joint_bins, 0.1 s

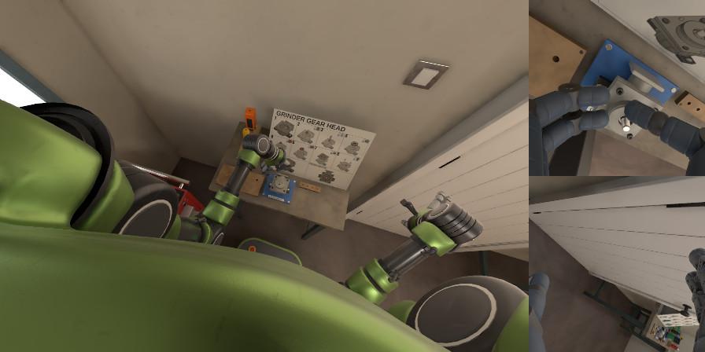R joints 31 -10 130 0 -110 0, 436 -432 242, 66 -39 -64, 55 -33 77, 126, tips 0 -75 146, 12 74 147, -12 74 147. L joints -6 -3 103 35 -77 127, 467 108 101, -4 -5 -100, 50 -86 2, 12, tips 0 15 130, 12 -14 131, -12 -14 130. Torso joints 755. Base. Head 20 66. Camera 88 20 918, 38 14 -91, 34 -94 0

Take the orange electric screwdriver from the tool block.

128 128 128 128 128 128 255 128 128 128 128 128 128 128 128 128 128 128 128 128 128 128 24 128 128 128 128 128 128 128 128 128 128 128 128 128 128 128
